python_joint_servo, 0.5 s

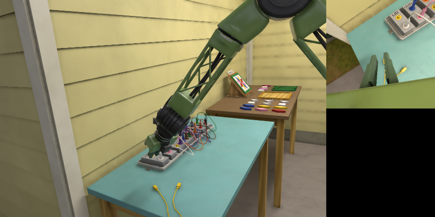R joints -11 32 111 -85 19 -71, 907 87 973, 60 -22 -77, -34 -94 0, 18. Torso joints 554. Base. Camera 359 781 1400, 55 -80 -26, -83 -55 -8
arm.servo_j([-0.196, 0.551, 1.941, -1.483, 0.339, -1.231])
arm.gripper.move(0.018)
torso.move(0.554)
base.move(0.000, 0.000, 0.000)

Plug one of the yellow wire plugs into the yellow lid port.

arm.servo_j([-0.196, 0.551, 1.942, -1.483, 0.338, -1.231])
base.move(0.000, 0.015, 0.000)
